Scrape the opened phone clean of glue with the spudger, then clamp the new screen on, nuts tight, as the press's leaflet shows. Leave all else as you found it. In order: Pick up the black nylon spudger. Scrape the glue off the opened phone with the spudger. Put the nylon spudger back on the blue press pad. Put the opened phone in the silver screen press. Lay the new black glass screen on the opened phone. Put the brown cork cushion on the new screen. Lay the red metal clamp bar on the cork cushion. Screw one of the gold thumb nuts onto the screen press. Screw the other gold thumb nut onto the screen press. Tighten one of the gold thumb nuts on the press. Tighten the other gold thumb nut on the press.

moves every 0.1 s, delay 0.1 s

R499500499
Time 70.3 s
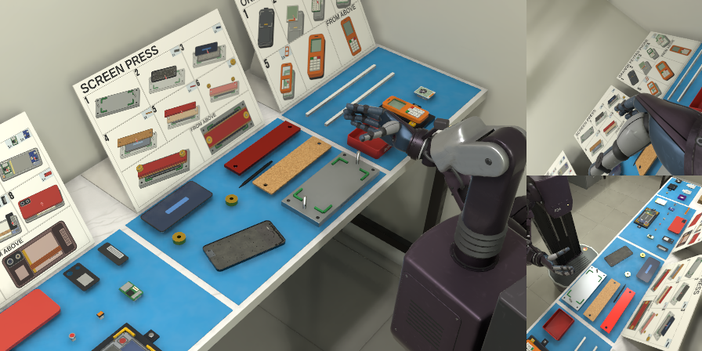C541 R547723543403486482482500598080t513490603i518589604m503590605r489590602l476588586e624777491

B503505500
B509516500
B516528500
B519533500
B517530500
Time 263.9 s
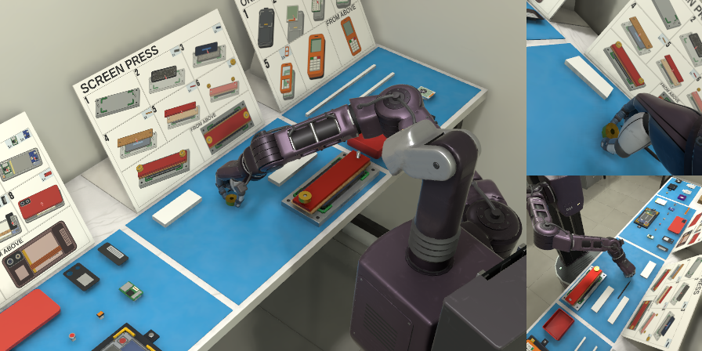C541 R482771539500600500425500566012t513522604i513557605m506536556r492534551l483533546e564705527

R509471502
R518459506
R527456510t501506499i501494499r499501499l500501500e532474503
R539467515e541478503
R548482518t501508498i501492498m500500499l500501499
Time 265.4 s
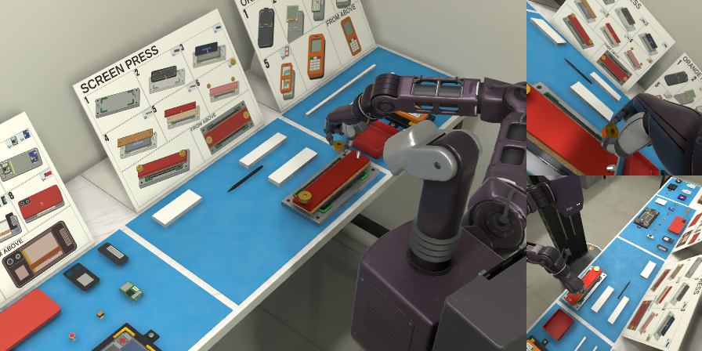C541 R543753564500600501425499566013t513522604i513557605m506537554r491536548l482535544e621701522

R524506509t501505499i501494499
R518506507e509501495
R511507504t500506499r500499501e505500497
R504506501
R501506499
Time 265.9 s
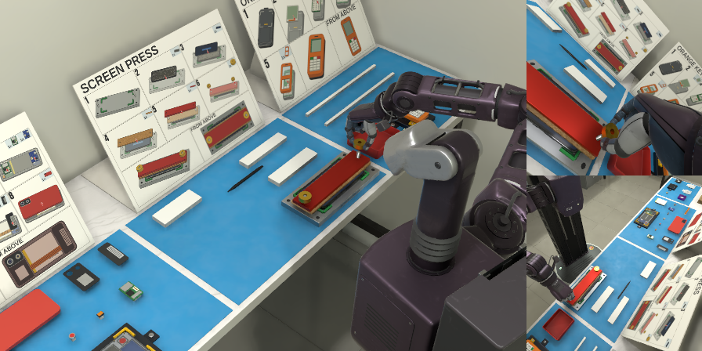C541 R553756568500600501425500566013t513522604i513557606m506537555r492535549l482535544e628703519

R500504499
hold
R499501499
hold
hold
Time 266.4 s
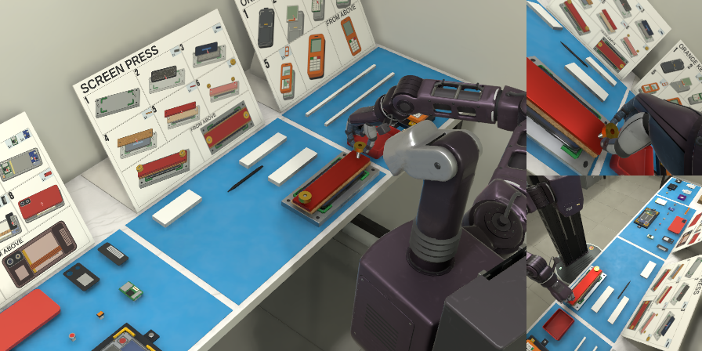C541 R554758568500600501425500566013t513522604i513557606m506537555r492535549l482535544e628704519

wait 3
R499500499499500500500
hold
R499502499
R499504499
R499506499
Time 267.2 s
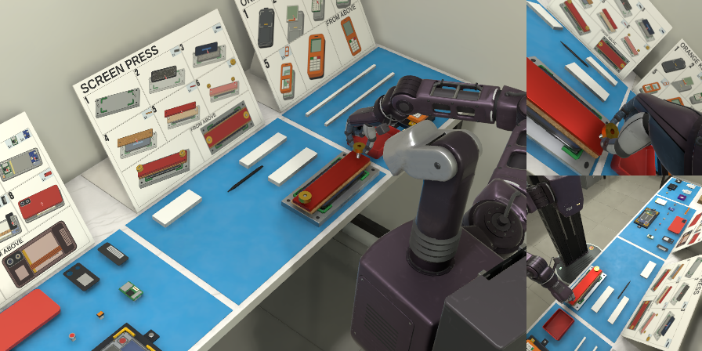C541 R553759568500600500425500566013t513522604i513557606m506537555r492535549l482535544e627704519

R500505499
R500505499
R500505499
R499504499
hold
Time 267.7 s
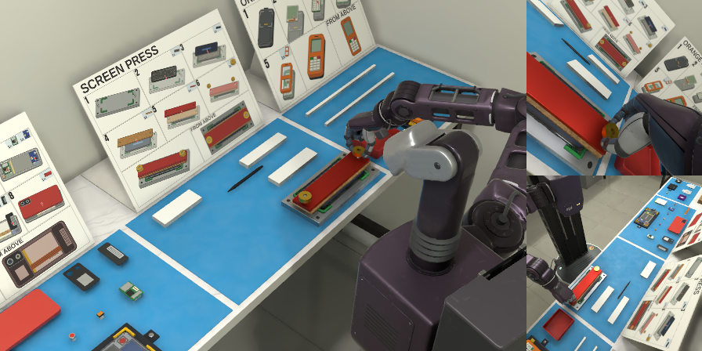C541 R553762568500600500425500566012t513522604i513557606m506537555r492535549l482535544e627705519

R500499499t501506499i500493498
Rr500501499
Rt501507499i500492498
Ri501492498
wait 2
R501499499t500504499i500496499
R502499499t500501500i500499500
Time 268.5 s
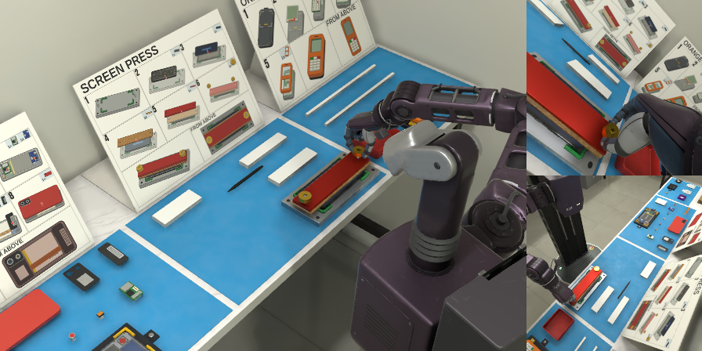C541 R553762568500600500425500566012t513522605i513557605m506537555r492536549l482535544e627705519

R503499498t500498500i500502500
R504499497t500495500i500503500
R505499496t500490500i500508500m500500502r500500501l500500501
R506499496t500485500i500514499m500499504r500499504l500499503
R506499496i500513499m500500505r500500503
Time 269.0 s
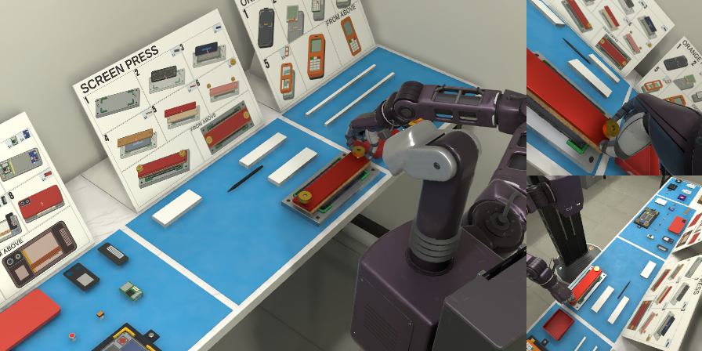C541 R555762568500600500425500566023t513516605i513566606m506537556r492536549l482535545e629705519

R506499496i500509499m500500505r500500503l500500502
R511498499i500501500l500500501
R516499502i500497501r500500502l500500501
R518499498i500496501m500500501l500500501
R515500491l500500501
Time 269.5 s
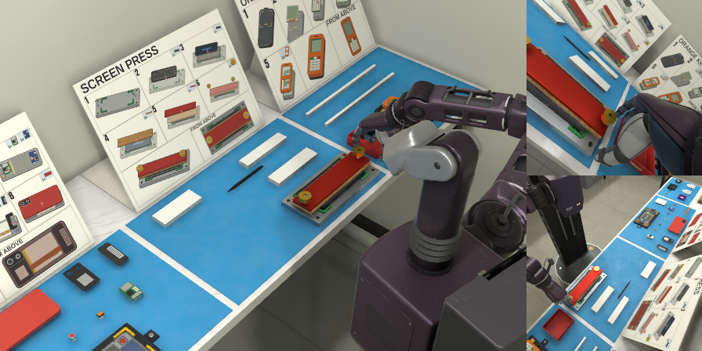C541 R561761568500600500425500566038t513506605i513576605m506537562r492535553l482534548e633706516

R507499483i500496500r500499501
R498499479i501495500
R488499481i502495500
R480499487r500499501l500499501
R478500498i502502500
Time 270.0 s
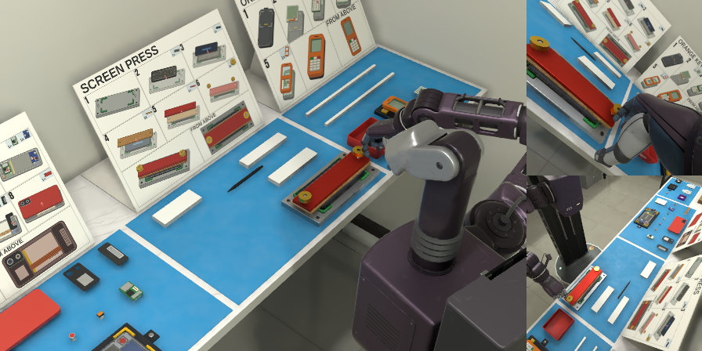C541 R562761560500600500425500566034t513505605i512568605m506537562r492534555l482534549e638708512

R482500508i502505500l501499501
R491500516i501508500
R500500521i499510500
R510501519i498510500
R518501514i496506500
